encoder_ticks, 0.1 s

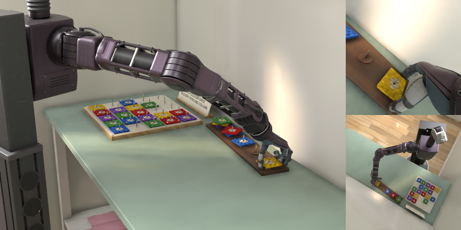R joints 83 76 -122 71 75 -19 39, 468 -543 26, 0 0 -100, 92 -39 0, 69, tips 13 -2 104, 20 80 105, 6 80 105, -8 33 56, -18 32 50. Torso joints 674. Base. Camera -774 -1384 717, 66 67 -34, 71 -70 -1
2989,2909,662,2854,2897,1834,2487,69,13,-2,104,20,80,105,6,80,105,-8,33,56,-18,32,50,674,0,0,2048

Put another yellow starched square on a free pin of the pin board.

2988,2909,662,2855,2891,1834,2493,70,13,-2,104,20,80,105,5,81,105,-9,34,55,-18,32,50,674,0,0,2048
